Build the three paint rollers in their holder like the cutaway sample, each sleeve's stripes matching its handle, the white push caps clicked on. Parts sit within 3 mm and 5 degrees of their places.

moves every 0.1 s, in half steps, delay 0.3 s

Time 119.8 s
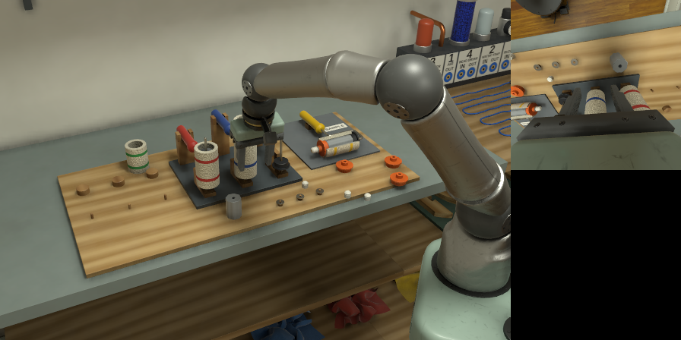C532 R496676527494598517408500462056e560592452

R480530487490496497500
R495516495
hold
hold
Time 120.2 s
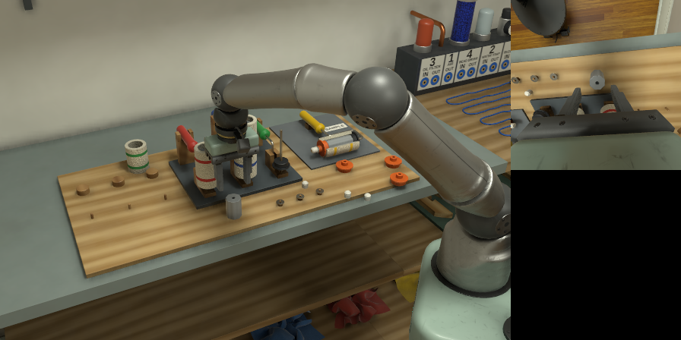C532 R485684519500600501409501458056e549599458

hold
R500516500
R500534500
R500548502500502500500
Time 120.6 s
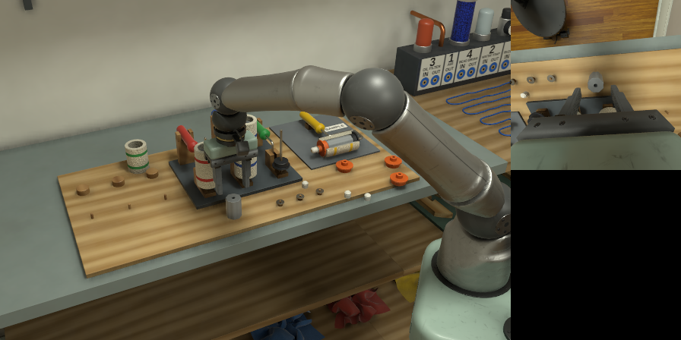C532 R485685518500600500410500457056e548600459

R500550502e481520496
R500540500e485518496
R500526500
hold
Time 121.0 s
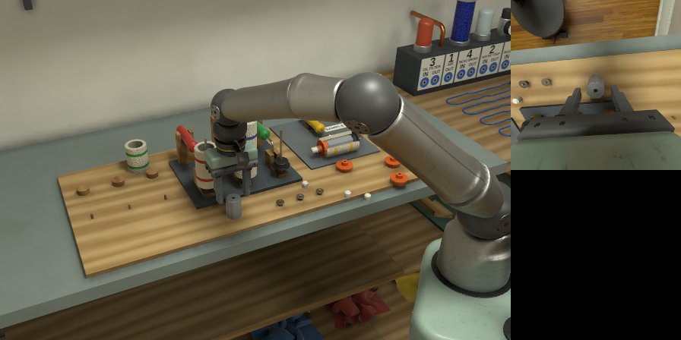C532 R485693519500600500409500458056e546602459

R500502500
R500500500500500500475
hold
R500500500
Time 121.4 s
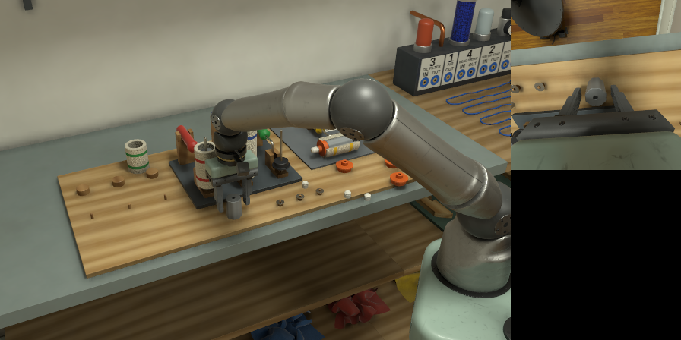C532 R485697519500600500409500458056e543605459

hold
R500498500
R500488500500500500493
R502472500
R514450496
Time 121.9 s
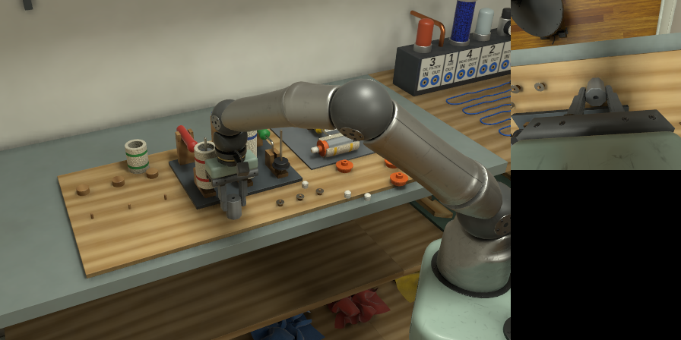C532 R485698519500600500409500458036e543605459

R528434496
R543422508e548456498
R552418525e549456506
R554420541e545460516
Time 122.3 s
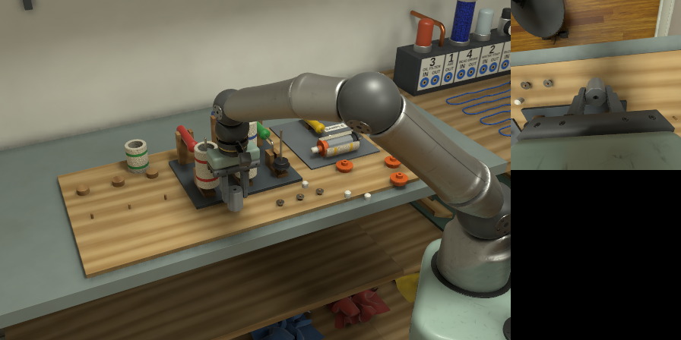C532 R487689518500600500409500458036e546602458

R554430555e538468525
R551438568e529474532
R551442576e519482538
R547450582e510488541
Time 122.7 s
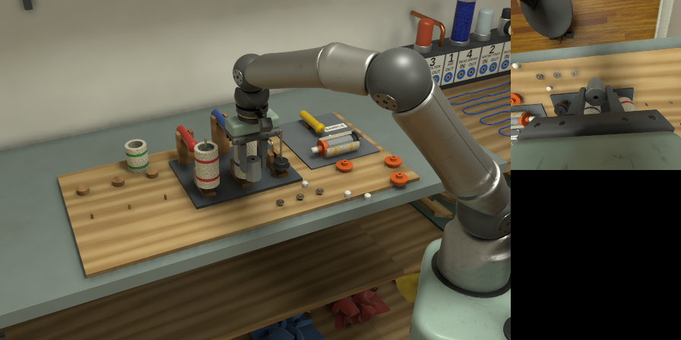C532 R498672524500600500409500458036e557592459

R544460587e500496546
R536474588e488504548
R525488583e480512549
R510504561e479514537
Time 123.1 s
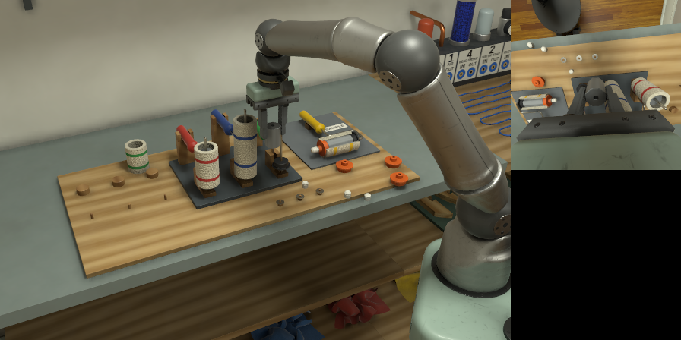C532 R509660541500600500409500458036e562588468

R501516536e481514523
R496512515
hold
R500500500
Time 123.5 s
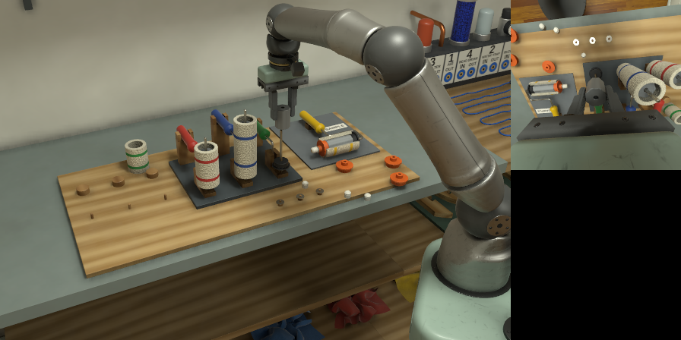C532 R514659557500600500409500458036e558590478

hold
hold
R498504500
R496506499502500498500
R496508499
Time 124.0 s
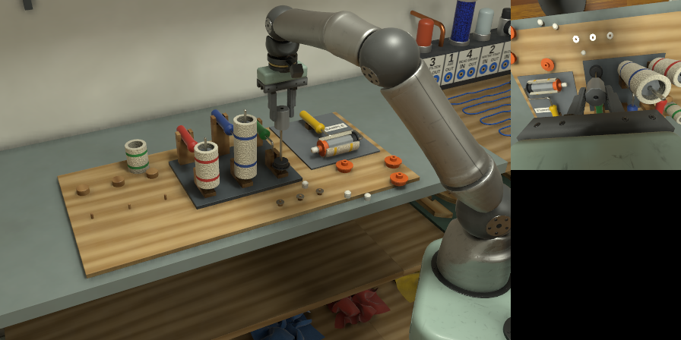C532 R514660558500600500409500458036e557591479

R498510500
R500512502
R500512500
hold
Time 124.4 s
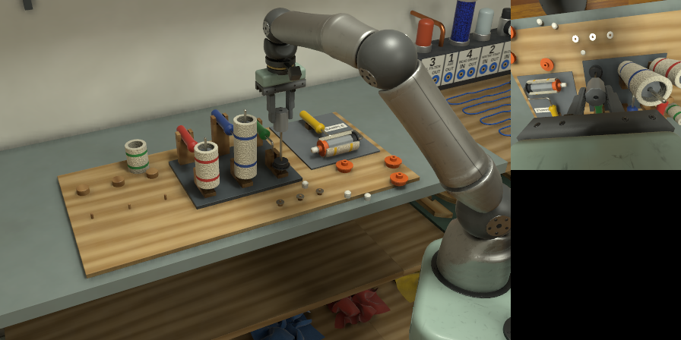C532 R513661558501600501409501458036e556591479

hold
R502504500
R502518500
R500532500
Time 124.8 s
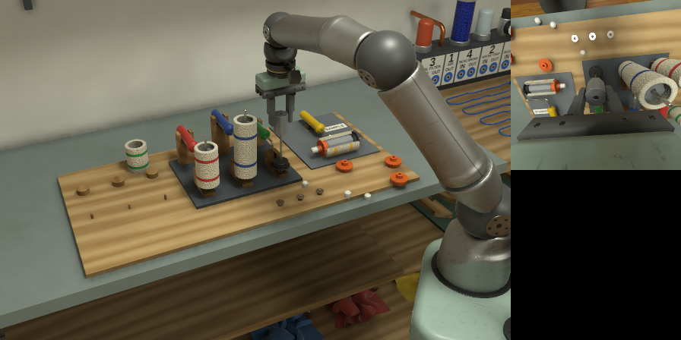C532 R513663558501600501409501458036e556592479

R500548500
R502560500
R502564500e480516501
R502558502e478516501
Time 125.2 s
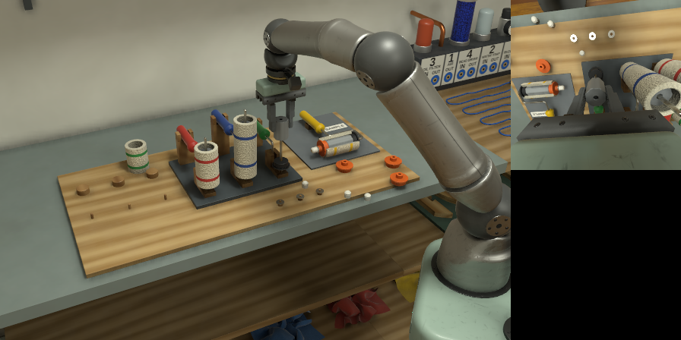C532 R513668558501600501409501458036e555592479

R500542502e486512502
R500524500e492508501
R500510498
hold
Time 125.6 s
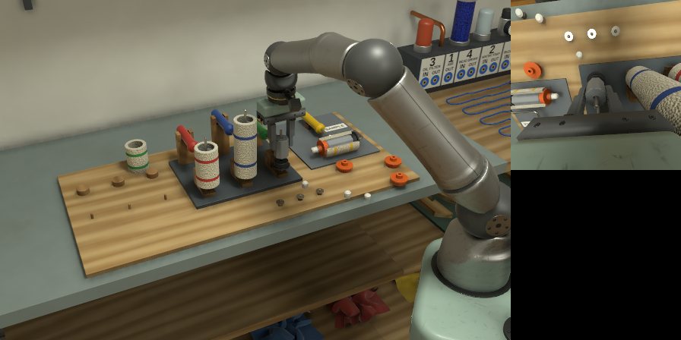C532 R514681558501600501409501458036e551595480

hold
R500500500
R500500500500500500520
hold
hold
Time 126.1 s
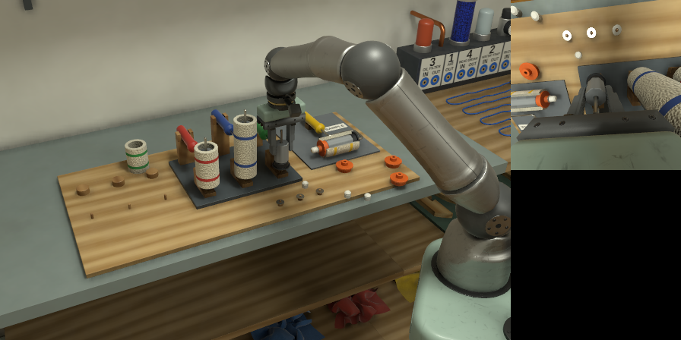C532 R514683558501600501409501458036e550596480

hold
R500498500
R500486500
R500466500
R500438500
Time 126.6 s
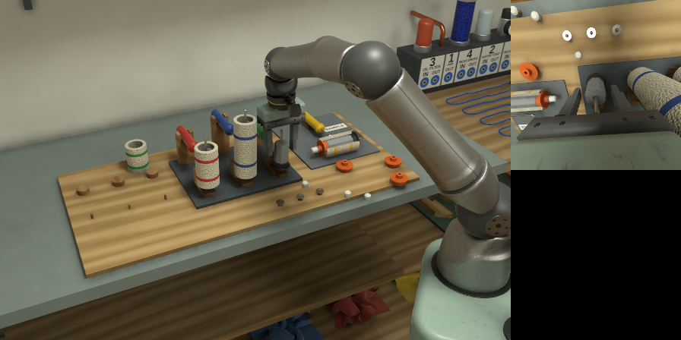C532 R514683558501600501409501458056e550596480

R500418502
R498416512502498502500
R489426522504496503500e509492507
R466438533509494505500
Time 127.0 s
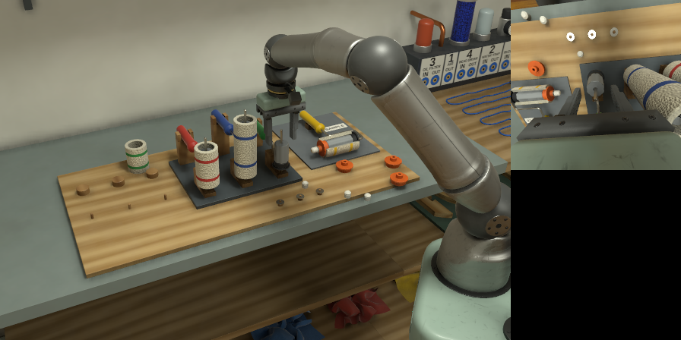C532 R514673558501600501409501458056e552594479

R440448536513492506516
R420466533515490508500
R407480529515488510500
R400494523518486512500
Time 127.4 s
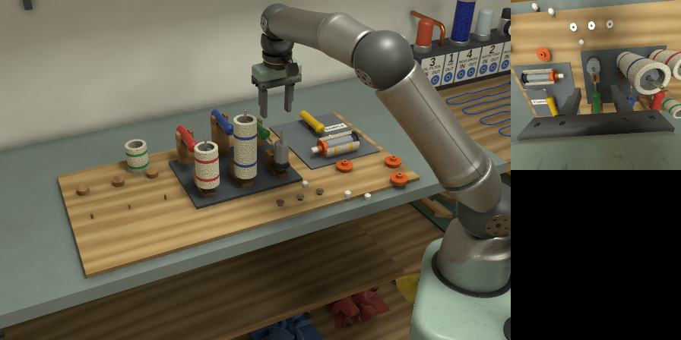C532 R508657564498600506411501455056e555592481

R398502520520486513500e463538509
R397508514520484515500e462538505
R397514512520484515500
R399518512521484517500
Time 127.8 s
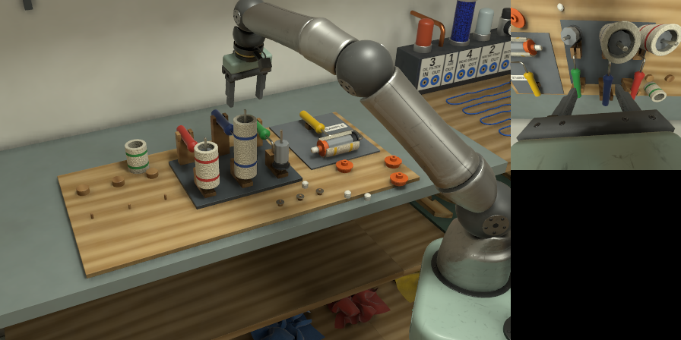C532 R488654570490598518416501447072e548598486

R396522510521484517500
R398524508519484518500
R398528506519484520500
R400530503519484520500
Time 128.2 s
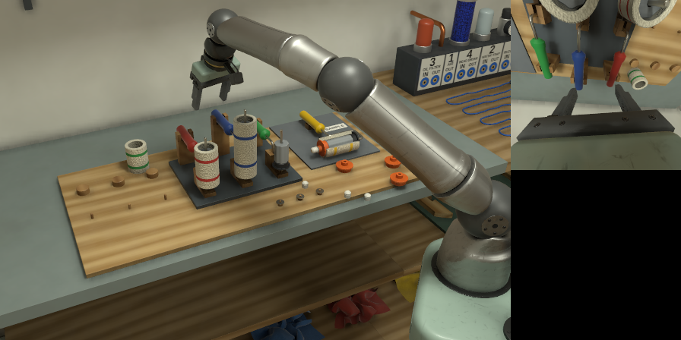C532 R466657573476592530422501437072e541607487

R401532501517486518500e467552510
R401536501514486516500e468562516
R403540497514488516500
R408544494512490515500
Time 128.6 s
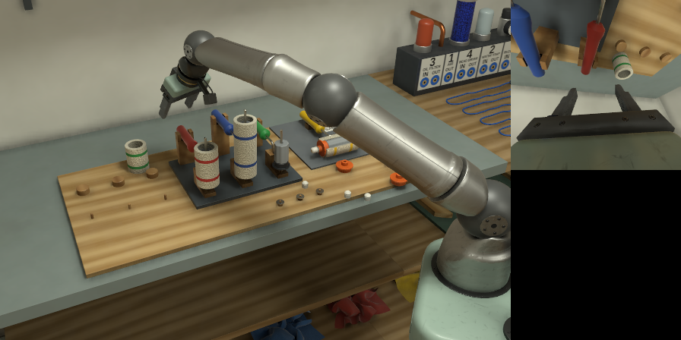C532 R444663574461583539430500428072e534616490

R418546491510490513500
R442540492505492509500
R468528490503496506500
R487514494503498504500
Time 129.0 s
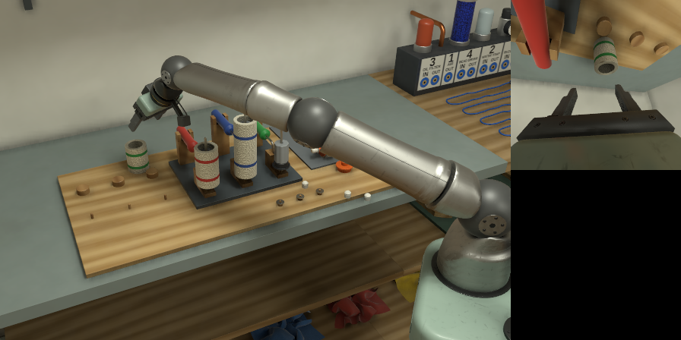C532 R423672574449575542437501423072e527630496

hold
hold
hold
hold
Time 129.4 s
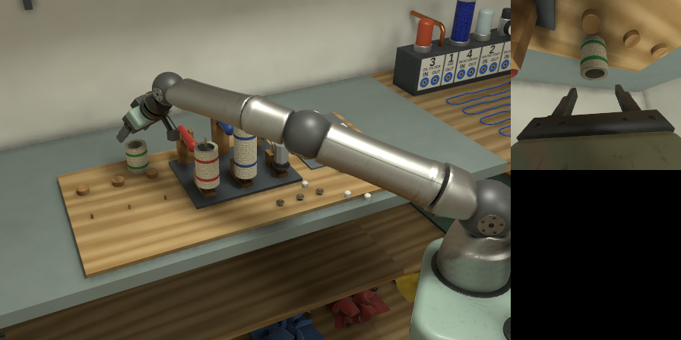C532 R417677572445572542439500421072e525638498

R502510500
R502522500
R500536498
R500546498
R500544498
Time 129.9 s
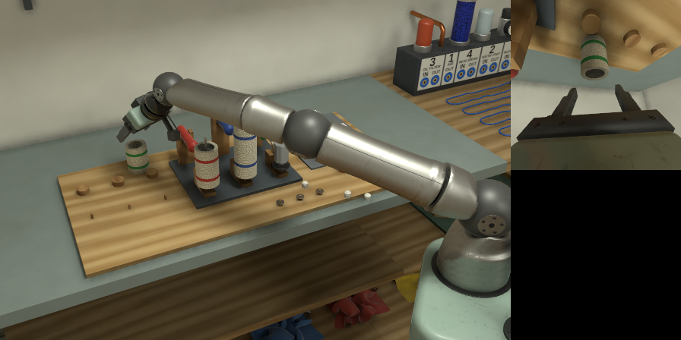C532 R417678572445572542439500421072e525638498

R500536500
R500528500
R500518500
R500508500
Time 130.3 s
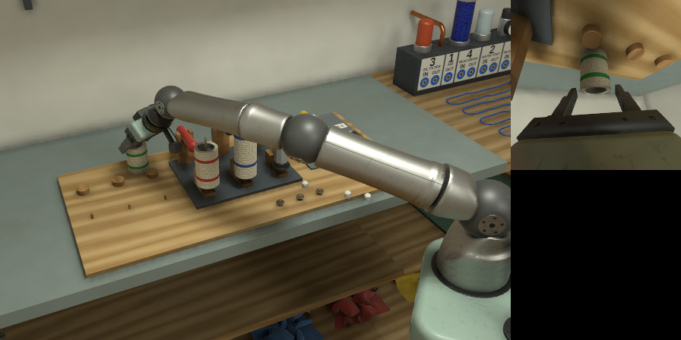C532 R417687572445572542439500421072e524640496

hold
hold
R502498500500502500480
hold
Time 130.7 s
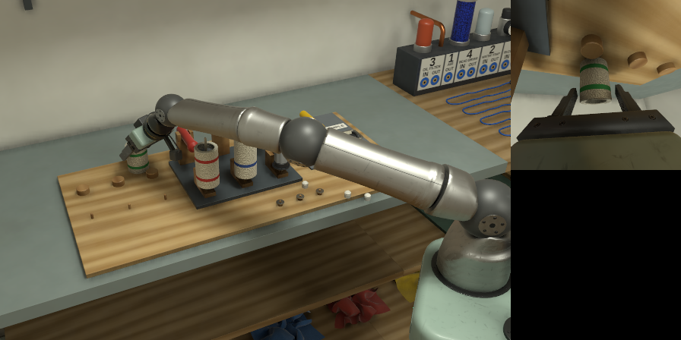C532 R417691572445572542439500421072e523641496

R500500500
hold
R500498500500500500495
R500488500
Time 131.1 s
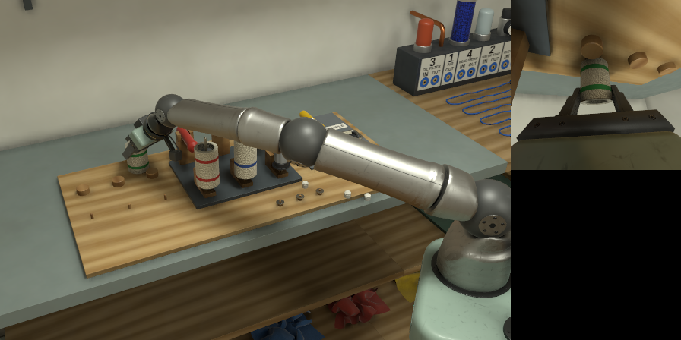C532 R417691572445572543438500421055e523641495

R500474502
R503450508
R510428515500504500500
R523414519500506500500
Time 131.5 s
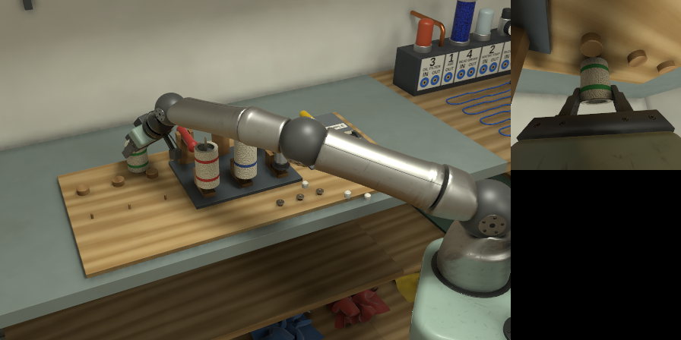C532 R417689572445572543438500421055e523641496

R537410519500508500500e515454492
R554414515500510500500
R566424509500512500500
R579434505500514500500
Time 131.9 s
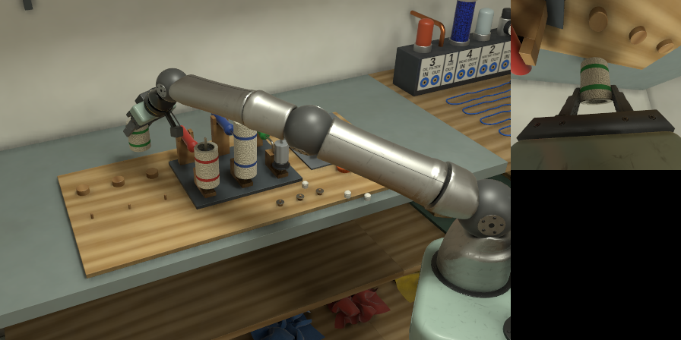C532 R421673575447572545436500423055e526635498

R587446500500514498500
R592454496500514498500
R596462493500514498500e542438440
R598468491500514500500
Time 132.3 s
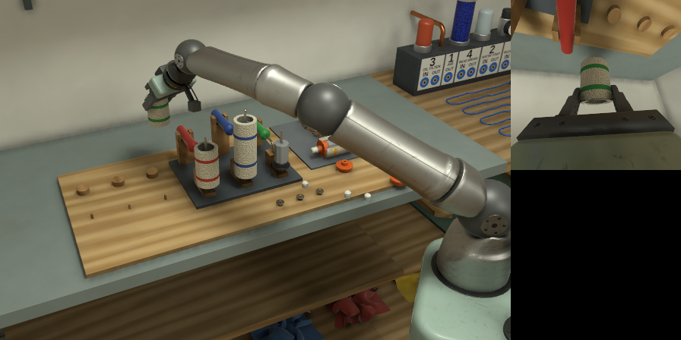C532 R436657577451572549429500429055e531620489

R599476487502516498500
R603480486502516498500
R601486482500516498500
R601492482500516498500e549464447
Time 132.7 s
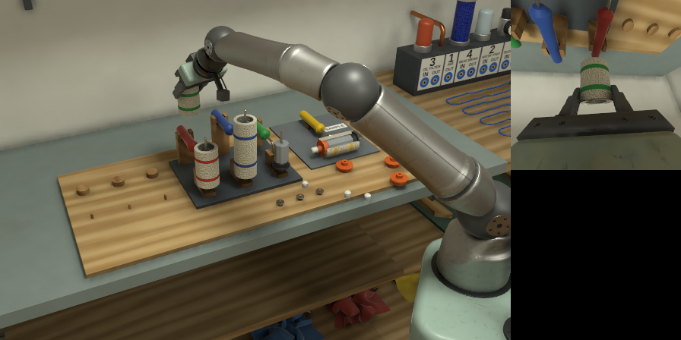C532 R457649575456572554422500437055e541605476

R600496480500514500500e551468447
R602500476500512500500
R602502476500512498500
R599508475502512498500
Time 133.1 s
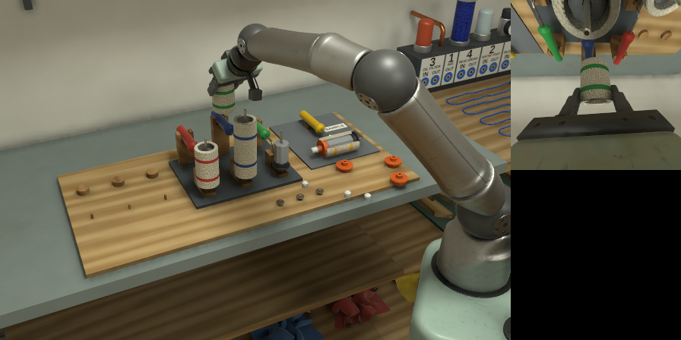C532 R480646571463572559416500446055e553595465

R595516471502512498500
R581524469500510500500
R559532472500506500500
R532542482
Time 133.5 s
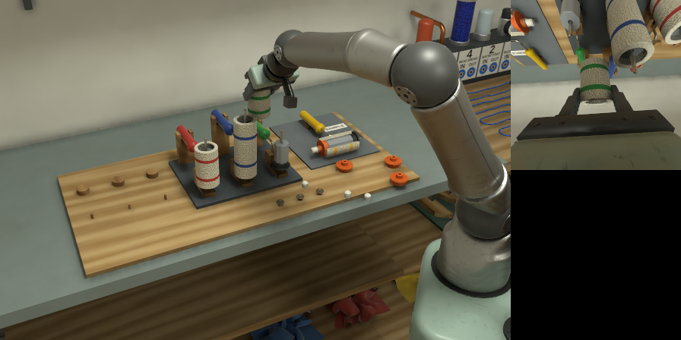C532 R502648565468572562411501454055e566588454

R511548492500502498500
R502546500
R500536500
R500520500
